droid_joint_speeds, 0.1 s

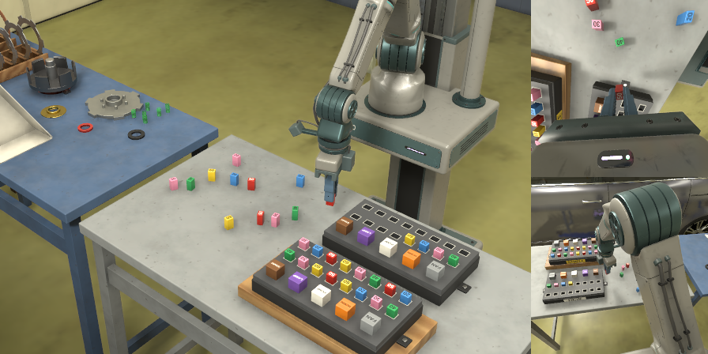R joints -24 31 -12 105 9 45 79, 544 123 96, 0 0 -100, -95 -31 0, 12. Torso joints 426. Camera 1736 888 1107, -64 -51 -57, -62 78 0

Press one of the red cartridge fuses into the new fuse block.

[-0.63, 0.09, -0.15, -0.23, 0.08, 0.15, 1.14, 1.00, 0.000]
